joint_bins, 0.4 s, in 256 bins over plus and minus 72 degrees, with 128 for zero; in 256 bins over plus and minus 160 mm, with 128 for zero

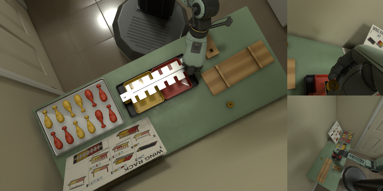R joints -50 -3 117 -23 -85 38, 418 301 1013, 0 0 -100, 99 15 0, 19, tips 16 37 148, 32 75 150, 8 76 150, -14 49 71. Torso joints 833. Base. Camera 720 199 2028, -11 -5 -99, -31 95 -1

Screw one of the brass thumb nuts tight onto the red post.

120 136 119 111 110 161 8 131 137 122 127 125 126 128 123 125 128 129 126 128 128 128 128
